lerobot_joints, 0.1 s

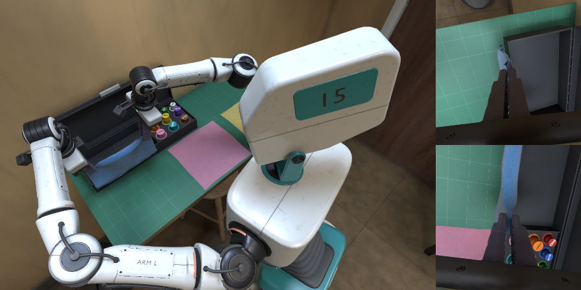R joints 114 -1 -93 60 -77 89 -17, 547 56 951, 23 7 -97, 96 -20 21, 9. L joints 116 40 -100 70 -71 90 -73, 585 258 951, 18 -16 -97, 96 -20 21, 3. Torso joints 200. Base. Camera -20 366 1646, 38 -48 -79, -80 -60 -2
{"right_j1.pos": 113.9, "right_j2.pos": -1.3, "right_j3.pos": -93.2, "right_j4.pos": 59.5, "right_j5.pos": -76.9, "right_j6.pos": 88.9, "right_j7.pos": -17.4, "right_grip.pos": 7, "left_j1.pos": 115.8, "left_j2.pos": 40.2, "left_j3.pos": -100.1, "left_j4.pos": 69.6, "left_j5.pos": -71.0, "left_j6.pos": 89.5, "left_j7.pos": -72.9, "left_grip.pos": 2, "t1.pos": 199.6, "forward.pos": 0.0, "left.pos": 0.0, "turn_left.pos": 0.0}

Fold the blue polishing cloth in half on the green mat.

{"right_j1.pos": 113.4, "right_j2.pos": -0.6, "right_j3.pos": -93.5, "right_j4.pos": 61.9, "right_j5.pos": -77.2, "right_j6.pos": 88.1, "right_j7.pos": -15.8, "right_grip.pos": 3, "left_j1.pos": 115.6, "left_j2.pos": 41.5, "left_j3.pos": -100.9, "left_j4.pos": 72.1, "left_j5.pos": -71.1, "left_j6.pos": 88.2, "left_j7.pos": -72.0, "left_grip.pos": 2, "t1.pos": 199.6, "forward.pos": -0.2, "left.pos": 0.0, "turn_left.pos": 0.0}
